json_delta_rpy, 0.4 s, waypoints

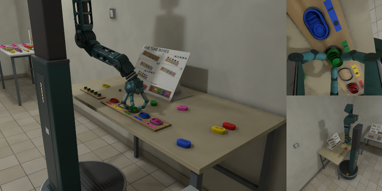R 174 -293 21, -2 3 -100, -56 83 3, 41, tips 0 -31 136, 24 14 137, -24 14 137. Base. Camera -539 -1241 495, 60 73 -32, 77 -63 0

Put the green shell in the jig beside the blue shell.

{"arm": {"position": {"x": 0.0, "y": -0.2, "z": -8.3}, "rotation": {"roll": -0.1, "pitch": 0.0, "yaw": 0.0}, "grip": 0.18, "thumb": {"thumb_x": 0.0, "thumb_y": 2.9, "thumb_z": -1.5}, "index": {"index_x": -3.1, "index_y": -4.0, "index_z": -2.1}, "middle": {"middle_x": 0.9, "middle_y": -2.9, "middle_z": -1.4}}, "base": {"forward": -0.1, "left": 0.0, "turn_left": -0.1}}
